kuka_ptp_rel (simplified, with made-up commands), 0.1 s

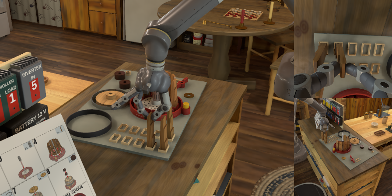R joints -60 41 -30 99 13 50 0, 534 346 146, 8 1 -100, 99 8 8, 5, tips 0 -15 175, 30 123 158, 0 13 177, -30 119 162. Torso joints 842. Base. Camera 78 1393 806, 36 -81 -46, -91 -41 1

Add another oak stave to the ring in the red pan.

PTP_REL {A1 -1.01, A2 -1.62, A3 -1.48, A4 -0.23, A5 -1.41, A6 2.44, A7 -0.14}
GRIP(0.0)
SET_thumb({thumb_x 0.0, thumb_y 1.4, thumb_z -0.9})
SET_index({index_x 0.0, index_y -2.0, index_z 1.4})
SET_middle({middle_x 0.0, middle_y -1.8, middle_z -1.1})
SET_ring({ring_x 0.0, ring_y -3.1, ring_z 2.8})
SET_torso({t1 -0.9})
